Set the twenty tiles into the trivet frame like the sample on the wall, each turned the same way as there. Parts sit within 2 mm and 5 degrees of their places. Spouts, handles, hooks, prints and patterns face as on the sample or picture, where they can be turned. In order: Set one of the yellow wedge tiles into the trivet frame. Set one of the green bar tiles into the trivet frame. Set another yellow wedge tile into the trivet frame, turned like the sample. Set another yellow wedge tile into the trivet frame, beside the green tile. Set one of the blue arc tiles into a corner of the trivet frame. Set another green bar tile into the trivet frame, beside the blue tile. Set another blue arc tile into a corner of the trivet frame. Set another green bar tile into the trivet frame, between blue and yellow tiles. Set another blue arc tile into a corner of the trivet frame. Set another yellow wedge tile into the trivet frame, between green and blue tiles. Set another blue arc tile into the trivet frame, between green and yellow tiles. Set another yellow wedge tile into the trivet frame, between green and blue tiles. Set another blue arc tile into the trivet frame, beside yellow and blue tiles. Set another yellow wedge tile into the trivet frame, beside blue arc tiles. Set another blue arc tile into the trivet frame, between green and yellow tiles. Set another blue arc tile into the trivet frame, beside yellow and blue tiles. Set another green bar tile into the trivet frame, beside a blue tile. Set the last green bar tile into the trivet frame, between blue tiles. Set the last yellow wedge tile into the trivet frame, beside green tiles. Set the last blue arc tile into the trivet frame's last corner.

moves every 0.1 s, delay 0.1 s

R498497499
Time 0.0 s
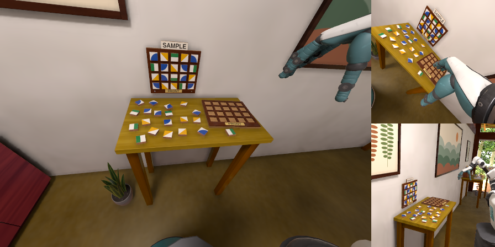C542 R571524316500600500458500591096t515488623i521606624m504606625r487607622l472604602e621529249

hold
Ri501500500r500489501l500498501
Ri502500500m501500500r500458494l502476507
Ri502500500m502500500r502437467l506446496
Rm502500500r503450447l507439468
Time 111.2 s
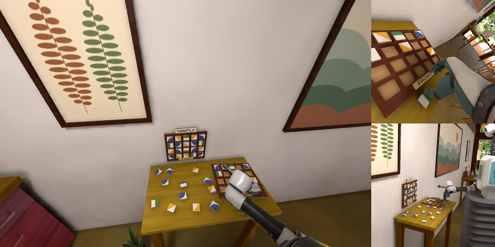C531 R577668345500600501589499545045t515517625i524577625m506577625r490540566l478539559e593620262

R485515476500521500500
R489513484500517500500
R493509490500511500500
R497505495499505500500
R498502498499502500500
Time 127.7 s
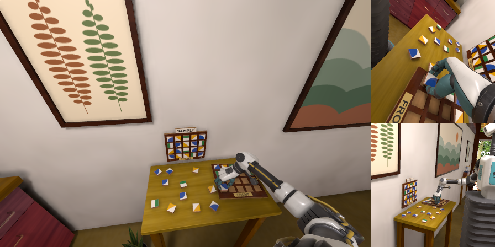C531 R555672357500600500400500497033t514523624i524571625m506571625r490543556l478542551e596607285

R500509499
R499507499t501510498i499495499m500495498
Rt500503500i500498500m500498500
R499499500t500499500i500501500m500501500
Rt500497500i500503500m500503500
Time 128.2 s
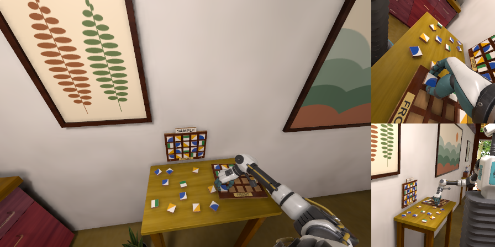C531 R555676357500600500400500498034t514522624i524571625m506571625r490543556l478542551e594610285

Rt500497500i500504500m500504500
hold
R499498499i500501500
Rt500498500
hold
R499493499r500498504l501498503
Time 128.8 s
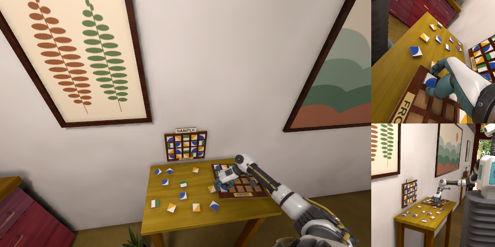C531 R555676357500600500400500498041t514519624i524575625m506575626r490543556l478542551e594610285

R499483499r500499503l500499503
R494478497t501498500i500502500m500502500r500498507l501498505
R486481492r500499504l500499503
R473488484m500501500
R461491477r500500502l500500502
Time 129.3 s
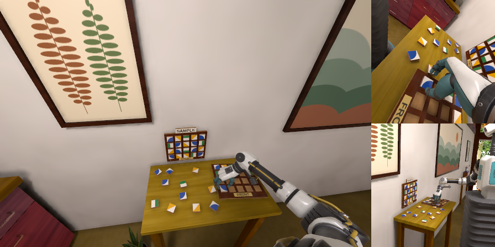C531 R552669355500600500400500498045t515517624i524577625m506577626r490540562l478540556e598605284

R453493473500499500500
R450496471r500500502
R450499471r500500502l500500502
R449502471r500500502
R453506474
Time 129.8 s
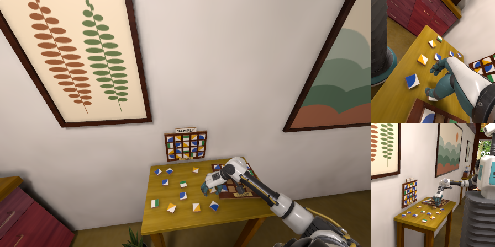C531 R532667344500600500400500497045t515517624i524577625m506577626r490540564l478540558e593614278

R460513478l501499501
R470516483500499500500
R480514488
R490508494
R496503498
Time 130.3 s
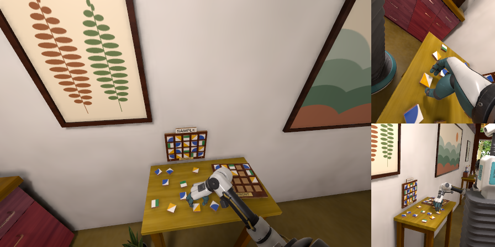C531 R515673334500600500400500496045t515517624i524577625m506577626r490540566l479539560e574632268

hold
R499499500
hold
hold
hold
R499506500
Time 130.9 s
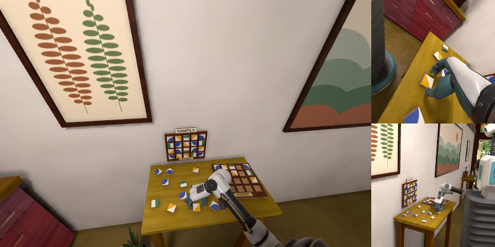C531 R514674333500600500400500496045t515517624i524577625m506577626r490540566l479539560e572633267

R499513500t500501500i500499500m500499500
R499513499t500506499i500497499m500497499r500500499l500500499
R499508500t500505500i500495500m500495500r499500500l500501500
R499503500t500504500m500495500
R499502500t500503500i500496500m500495500r500500501
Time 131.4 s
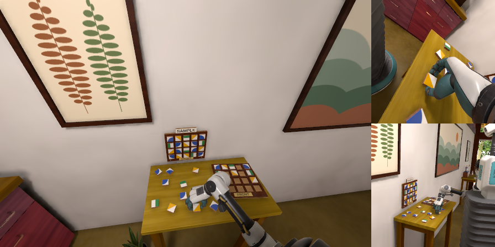C531 R514679333500600500400500496038t515521624i524574625m506574625r490540565l479539559e570634265

Rt499500500i500495500m500499500
Rt500504499i500498499m500498499r500500499l500500499
R499499499t501510498i499497499m500496498r500500497l500500497
Rt501515497i499496499m500494498
Ri499495499r500500497l501500497
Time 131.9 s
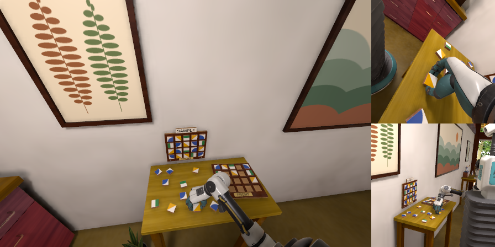C531 R514680333500600500400500496034t515522624i524571625m507571625r490540565l479540559e570634265

Ri500494499m499493498r500500497l501501498
Ri500493499l501501498
Rr500500497l500500498
Rl500500498
Rr500501497l500500498
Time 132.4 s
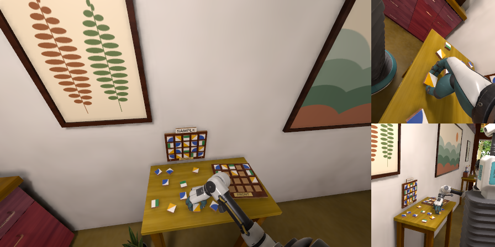C531 R514680333500600500400500496033t515523624i524571625m506571625r490540560l479540554e570635265

hold
Ri499494499r500501498l500501498
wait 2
R499488500r499501499l500501499
R500478501
R505475505
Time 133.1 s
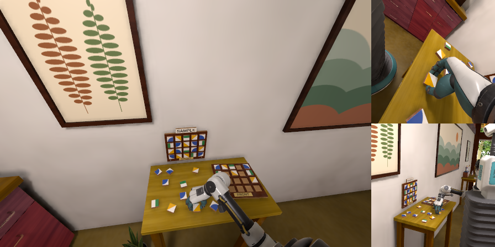C531 R514677333500600500400500496033t515523624i524571625m506571625r490542557l478542551e572634266

R512478511r500502499
R522481521
R531482529
R537488534
R538495535
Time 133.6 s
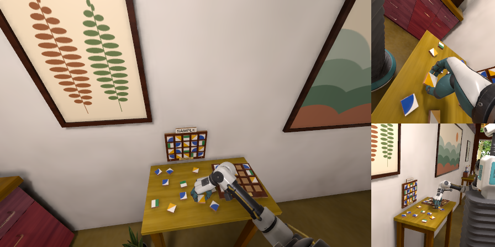C531 R522668341500600500400500496033t515523624i524571625m506571625r490543556l478542551e583625275

R538498536
R539499535
R539499535
R538502534
R534506531
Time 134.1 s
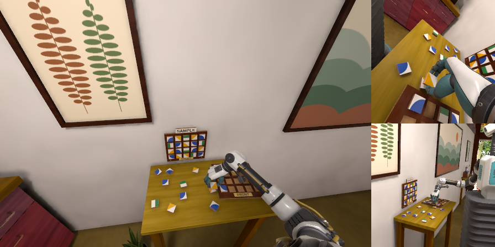C531 R541668358500600500400500496033t515523624i524571625m506571625r490543556l478542551e589614287

R528510525
R519510517
R512507510
R505503504
hold
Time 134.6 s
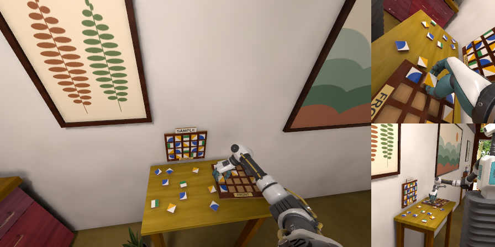C531 R554672370500600500400500496033t515523624i524571625m506571625r490543556l478542551e582613295

hold
hold
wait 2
Rm500494499
hold
hold
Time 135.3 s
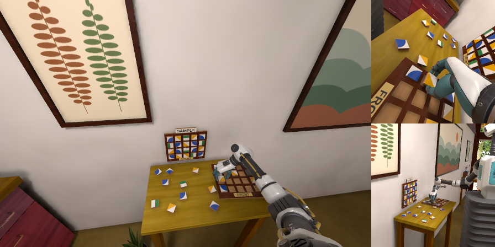C531 R555672370500600500400500496033t515523624i524571625m506571625r490543556l478542551e581613296

R499503499
R499507498
R499508498
R499506499t500510498i499495499m500495499
Rt500503500i500498500m500498500
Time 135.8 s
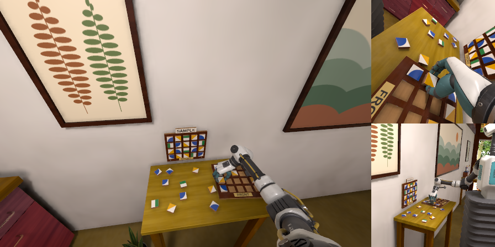C531 R555675370500600500400500496033t515523624i524571625m506571625r490543556l478542551e580614296

R499499499t500499500i500501500m500501500
R500498499t500497500i500503500m500504500
Ri500503500
hold
hold
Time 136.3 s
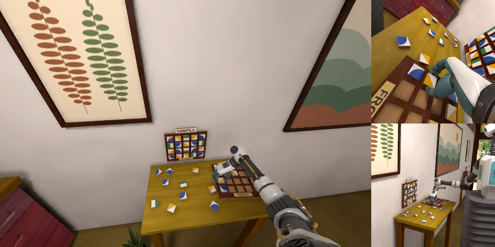C531 R555676370500600500400500496039t515520624i523573625m506574625r490543556l478542551e580614296

hold
R499487499
R497478499t500498500i500502500m500503500r500499502l500499501
R489477498500503500500r500496504l501498505
R478485497500507500500i500502500m500502500r500499505l500499503
R462490498500510500500r500499503l501498505
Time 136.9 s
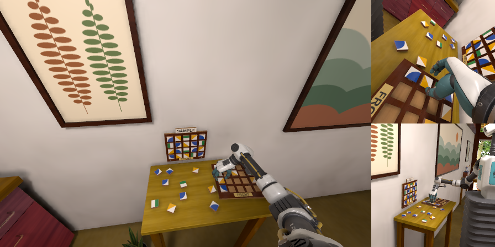C531 R553670370500600500400500498043t515518624i523575625m506577625r490542558l478541552e583613295

R449492499500511500500r500501504l500500503
R442495500500511500500
R442497502500511500500r500501503l500500502
R441498503500511500500r500500502
R442498505500512500500
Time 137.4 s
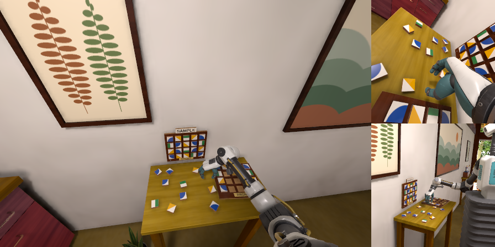C531 R530667370500600500401500515044t515517624i524576625m506577625r490542563l478540558e573622293

R443498506500511500500r500499501l501500501
R443499507500511500500r500499501
R443499509501511500500l501499501
R443498510501512500500
R444498512501512500500r500500501
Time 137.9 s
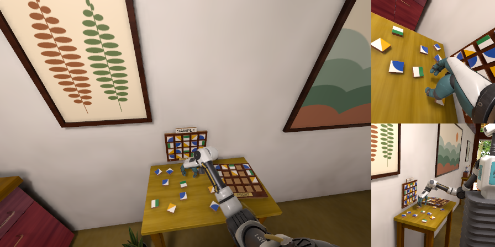C531 R502667374500600499406500534044t515517624i524576625m506577625r490541565l479539559e545631293

R445498513500511500500
R445498514500511500500
R445498515501511500500
R445500516501512500500
R447503517501512500500
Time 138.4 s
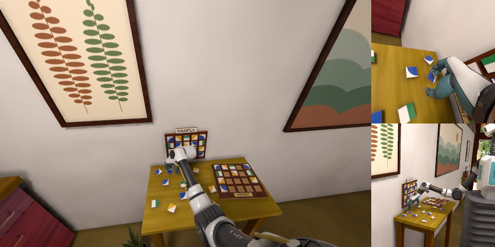C531 R475667381500600499415500552044t515517624i523576625m506577625r490540566l479539560e519627295

R453509515501512500500
R463515513501511500500
R475515509501509500500
R486511505501506500500
R494506501
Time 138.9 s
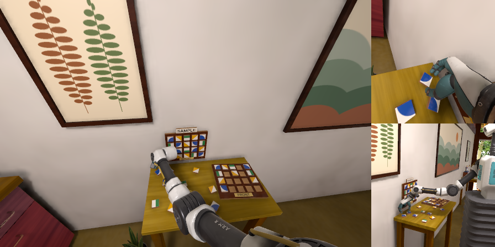C531 R455673388500600499426501567044t515517624i523576625m506577625r490540566l479539560e503615301

R499501500
hold
hold
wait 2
R501499498
hold
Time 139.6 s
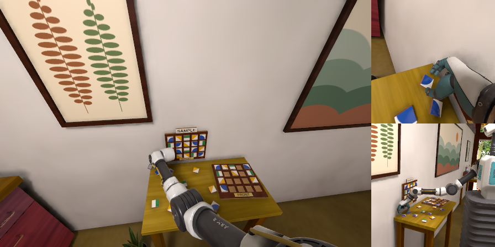C531 R453675389500600500427500569044t515517624i523576625m506577625r490540566l479539560e501614301

hold
hold
R499505498
R499511498t500501500m500499500
R500512498t501505500i500497500m500497500r500500499l500500499
R500507499t500504500i500495500m500495500r500499500l500501500
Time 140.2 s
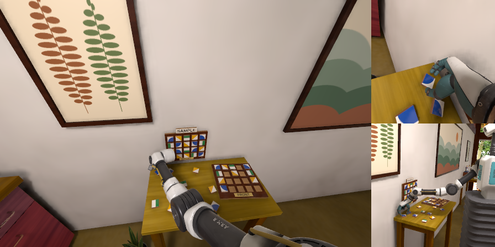C531 R453677389500600500427500569044t515518624i523576625m506577625r490540566l479539560e501614302

R500503499t500504500i500495500m500495500r500499500
Rt500504500i500495500m500495500r500500501
Rt500499500i500499500m500499500r500501500
Rt500505499i500498499m500498499r500501499l500500499
Rt501511498i500496499m500496498r500500497l500500497
Rt501515497i499494499m500494498r500500497
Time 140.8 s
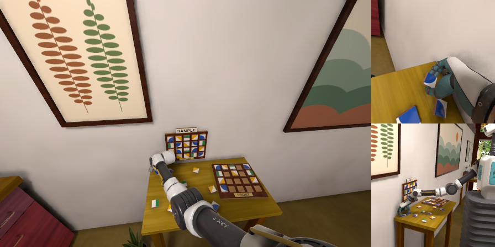C531 R453680389500600500427500569035t515521624i524571625m506572625r490540566l479540560e501613302

Rt501513497r500500497l501500497
Rt501513497i499492498m500493498r500500497
Rr500500497l501501498
R499493498r500500497l500500498
R499482498i499493499r500500497l500500498
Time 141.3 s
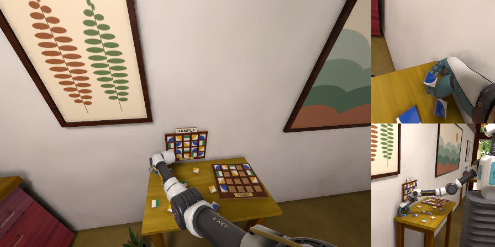C531 R453680389500600500427500569033t515523624i524570625m507571625r490540561l479540555e501613302

R503475497500502500500
R511475494500505500500r500501497l500501498
R524479488500508500500
R538482483500509500500
R550486480500510499500r499501499l500501499
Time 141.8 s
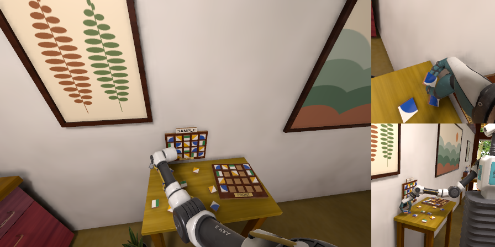C531 R462669385500600500434500575033t515523624i523571625m507571625r490541557l479541552e506623294

R555491480500510499500
R556496481500510500500
R555499483499510500500r500502499l500500499
R556499485499510500500
R557499487500510500500
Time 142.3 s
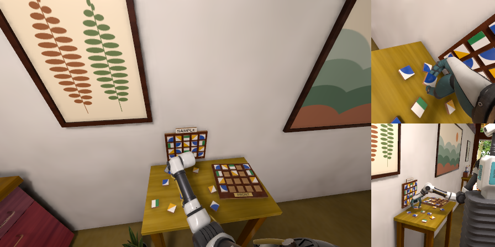C531 R486667378500600500447500585033t515523624i523571625m507571625r490543556l478542551e519633284

R557499490500510500500
R558499492500510499500
R557498495500510499500
R558498497500510500500
R557498500499510500500
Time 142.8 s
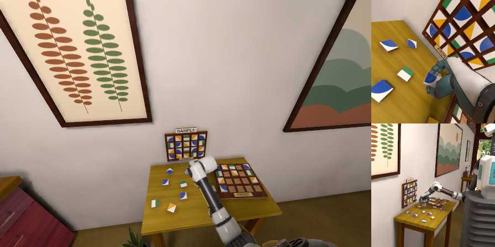C531 R515667374500600500462500593033t515523624i523571625m507571625r490543556l478542551e544638278

R557498502499510500500
R557498505500511499500
R557498507500510499500
R556499510500510500500
R556500513500510500500
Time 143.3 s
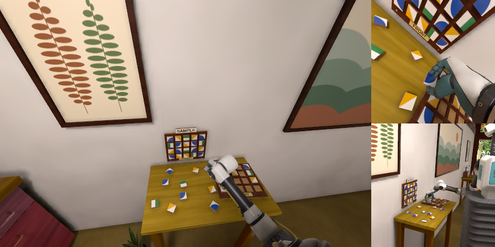C531 R546667377500600500480500598033t515523624i523571625m507571625r490543556l478542551e578627278

R552503514500511500500
R545508513500511499500
R534511511501509499500
R522509508501506499500
R511505504
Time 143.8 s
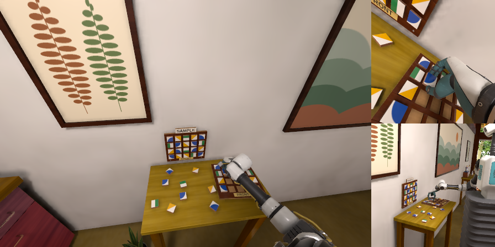C531 R565671383500600500495500600033t515523624i523571625m507571625r490543556l478542551e586620280

R504501501500502500500
hold
hold
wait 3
R497499500
hold
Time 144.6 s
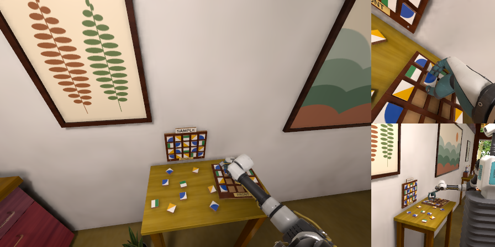C531 R568672383500600500498500600033t515523624i523571625m507571625r490543556l478542551e586620280

R498498500
hold
hold
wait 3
R499504500
R499508500
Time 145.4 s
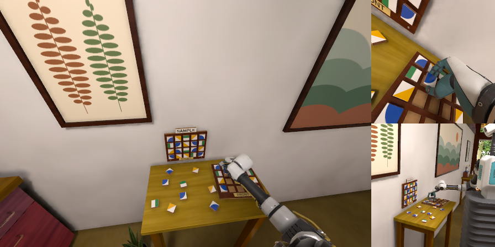C531 R567672384500600500498500600033t515523624i523571625m507571625r490543556l478542551e586620280

R499510499
R500507499t501510498i500495499m499495499
Rt500503500i500498500m500498500
R499498499t500499500i500501500m500501500
Rt500497500i500503500m500503500
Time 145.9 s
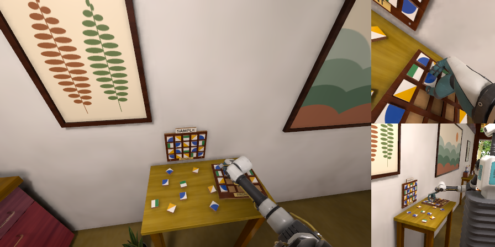C531 R567676384500600500498500600034t515522624i524571626m506571625r490543556l478542551e584622280

hold
Rt500499500m500502500
hold
hold
R499488500m501502500
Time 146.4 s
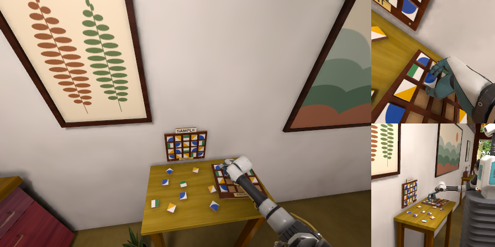C531 R567676383500600500498500600039t515519624i524574625m506573625r490543556l478542551e584622280

R497479500t500499500i500502500m501504500
R488478501500502500500t500498500i500503500m500503500r500499502l500499501
R477485503500505500500r500498506l501498505
R460490506500508500500r500499504l500499504
R446491509500509500500t500499500r500497504l500500504
